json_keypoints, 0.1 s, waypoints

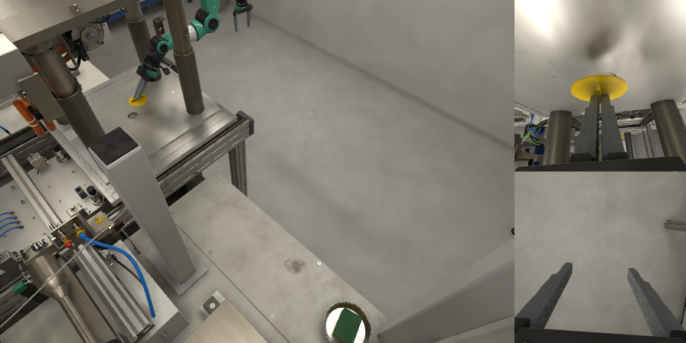R 371 -144 895, 0 0 -100, 0 100 0, 80. L -40 673 1031, -8 68 -73, -99 -12 0, 3. Base. Camera -1210 866 1946, 48 -34 -81, -58 -82 0
{"right": {"points": [370.6, -144.2, 1015.5, 370.6, -194.0, 895.4, 370.6, -94.0, 895.5]}, "left": {"points": [-30.2, 591.2, 1118.7, -51.2, 671.4, 1031.2, -28.4, 674.1, 1031.2]}, "base": [0.0, 0.0, 0.000]}

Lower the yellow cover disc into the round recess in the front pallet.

{"right": {"points": [370.6, -143.7, 1015.2, 370.7, -193.8, 895.2, 370.6, -93.8, 895.2]}, "left": {"points": [-38.7, 642.6, 1120.6, -65.3, 720.8, 1033.0, -45.3, 725.0, 1033.1]}, "base": [-0.2, -0.1, 0.000]}
